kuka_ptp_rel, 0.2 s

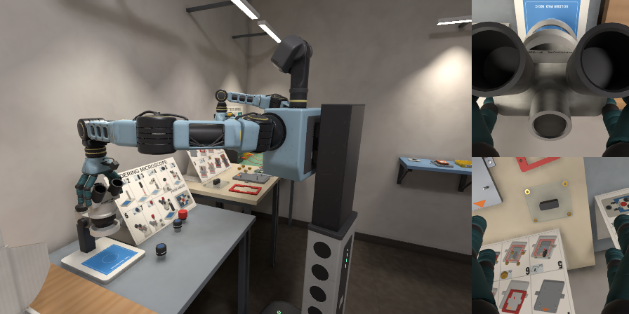R joints 109 27 -98 68 105 -97 -49, 565 -158 376, 0 0 -100, 0 100 0, 112, tips 19 -66 131, 19 66 131, -19 66 131, -19 -66 131. L joints 98 70 -100 71 -86 87 104, 501 513 256, 2 -1 -100, -24 97 -1, 97, tips 18 56 131, 19 -57 132, -19 -57 132, -19 57 132. Torso joints 723. Base. Camera -309 814 559, 61 -76 -22, -78 -62 1

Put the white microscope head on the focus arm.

R: PTP_REL {A1 -0.03, A2 -0.07, A3 -0.01, A4 -0.13, A5 -0.01, A6 0.00, A7 -0.06}
L: PTP_REL {A1 -0.75, A2 -0.69, A3 -0.38, A4 -0.63, A5 -0.03, A6 -0.12, A7 0.57}
L: GRIP(81.6)
